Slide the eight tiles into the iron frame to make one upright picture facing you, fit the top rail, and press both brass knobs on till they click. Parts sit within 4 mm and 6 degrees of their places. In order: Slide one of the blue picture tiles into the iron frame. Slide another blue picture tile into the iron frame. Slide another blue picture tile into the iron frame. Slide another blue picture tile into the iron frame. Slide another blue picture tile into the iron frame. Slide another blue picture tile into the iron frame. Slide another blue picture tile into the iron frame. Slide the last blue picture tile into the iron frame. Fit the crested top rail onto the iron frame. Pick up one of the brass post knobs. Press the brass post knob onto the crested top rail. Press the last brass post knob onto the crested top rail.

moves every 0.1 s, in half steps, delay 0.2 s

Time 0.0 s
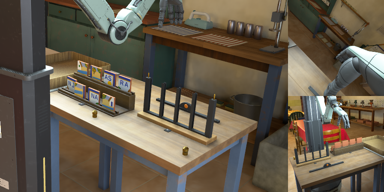C521 R532582714500600500549500587115t519487648i527625649m505626650r484626645e473581642

hold
B496500500
B485500500
B471500500
B460500500
B454500500
B453500500
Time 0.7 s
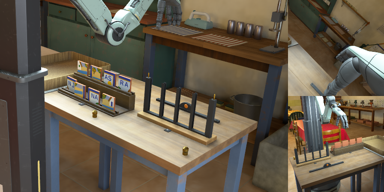C521 R528583707500600499549501587115t519487648i527625649m505626650r484626645e470581636

B458500500
B468500500
B481500500
hold
hold
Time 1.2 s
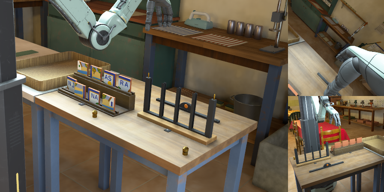C521 R516581686500600500549499587115t519487648i527625649m505626650r484626645e459582616

hold
hold
hold
hold
R500506500e500508500
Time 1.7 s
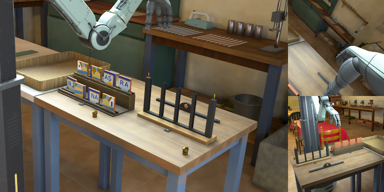C521 R517582687500600500549500587115t519487648i527625649m505626650r484626645e458581615

R501524503e500522500
R501540503e498536499
R500548500e497544497
R499548497e497546497
R498544499e498544499
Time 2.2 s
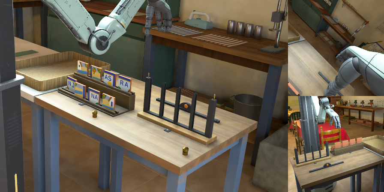C521 R517588687500600500549500587115t519487648i527625649m505626650r484626645e458586615

R500540500e500540500
R502536501e502538501
R500524500e505532504
hold
hold
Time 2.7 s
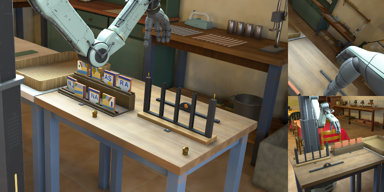C521 R517600686500600500549500587115t519487648i527625649m505626650r484626645e458598614

hold
R500502500
hold
hold
Ri501500500r500494501
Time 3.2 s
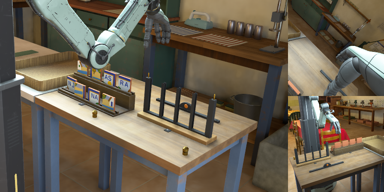C521 R517600687500600500549500587115t519487648i527625649m505626650r484626645e458600615

Ri502500500m501500500r500468498
Ri503500500m502500500r501430472
Rm503500500r503432442
Rr506462442
Rr503490467
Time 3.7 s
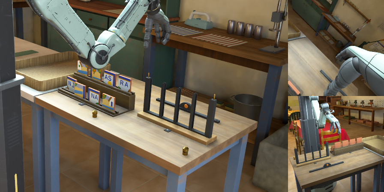C521 R517600686500600500549500587115t519487648i530625649m507626650r480570632e458600615

Rr500498491
Rr500500494
R492502504t500503501i500495501m500497500
R473506511500502500500t500506501i500491501m500494500
R448512520501504498500t500509501i500489500m500491500r500500499
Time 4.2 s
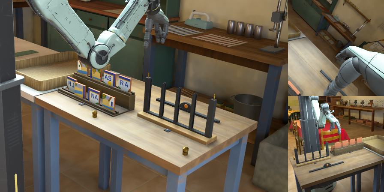C521 R516600687500600500549500587115t519487647i530625649m508626650r487548582e458600615

R423518530501506498500t500510500i500490500m500490500
R408524537499508497500t500510500i500490500m500489500
R406526538499508497500t500510500i500490500m500489500
R407528539501508498500t500511500i500489500m500489500
R408530537501508498500t500511500i500489500m500489500
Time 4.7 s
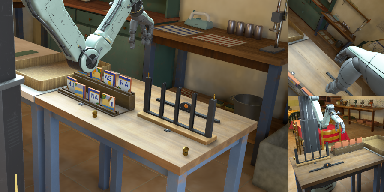C521 R498605694502600500554499584089t520501649i530608650m508611650r487549580e447605616

R408532537501508498500t500511500i500489500m500489500
R408534537501508498500t500511500i500489500m500489500
R408536537501506498500t500510500i500489500m500489500
R411540536501506498500t500509500i500489500m500489500
R415544536501508498500t500509500i500489500m500489500
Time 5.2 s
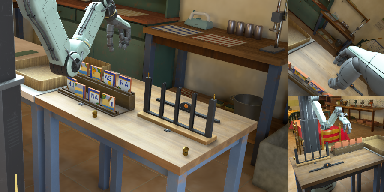C521 R472614705504600500560497580055t520518649i530590650m508594650r487549580e430611617

R418550534501508498500t500510500i500494500m500489500
R428554529501506498500t500510500i500496500m500495500
R448554520500506500500t500504500m500496500
R468550512500504500500t500504500
R487536506t500502499i500498499m500497499r500500499
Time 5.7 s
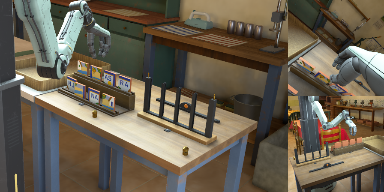C521 R451627714506600500566496575028t520532649i530578650m508579650r487549580e417614615

R497522501t500502500i501500500m500500499r500499500
R501510498m500501500
Ri500501500
R500498500500502500500m500500501
Rr500501500
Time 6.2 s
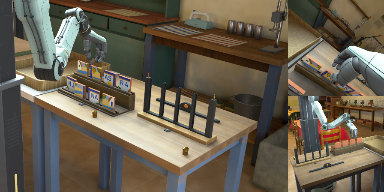C521 R448634715506600500567496574024t520534649i531578650m508578649r487548580e415615613

R500500500
R500508500t500503500i500498500m500497500
R502524501t500506500i500496501m500494500
R501536503
R500538500t500505500i500495500m500494500
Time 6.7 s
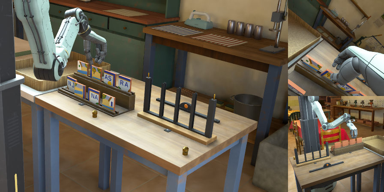C521 R448636715506600500567496574022t520536649i530577650m508576650r487549580e415615613

R500530500t500505500i500493500m500494500
R500514500t499505500i500493500m500494500
Rt499505500i500494500m500494500
Rt500500499i500493499m500499499
Rt501510497i499495498m500495497r500500499
